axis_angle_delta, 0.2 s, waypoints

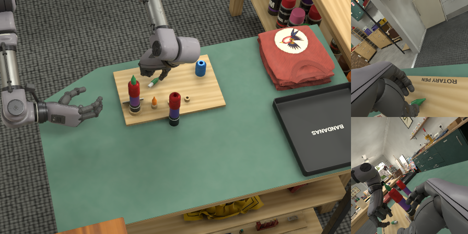R 268 -53 914, -59 78 -23, 80 60 0, 48, tips 15 15 124, 23 79 125, 5 78 125, -11 40 66, -27 38 59. L 187 163 852, 2 -3 -100, 73 68 0, 25, tips 15 -27 124, 22 -67 125, 5 -67 125, -11 -40 66, -27 -37 59. Base. Camera 1286 -96 2321, -53 16 -83, 25 97 3

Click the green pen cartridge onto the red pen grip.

right position: 0.0 0.0 0.0; gripper: 4.8; thumb: 0.0 -0.1 0.0; index: 0.0 0.0 0.0; middle: 0.0 0.0 -0.1; ring: 0.0 0.0 -0.1; little: 0.0 0.0 0.0
left position: 0.1 0.0 -0.4; rotation: 0.63 0.52 -0.58 2.7; gripper: 2.5; thumb: 0.0 0.0 0.0; index: 0.0 0.0 0.0; middle: 0.0 0.1 0.0; ring: 0.0 0.0 0.0; little: 0.0 0.0 0.1
base: 0.0 0.0 0.0
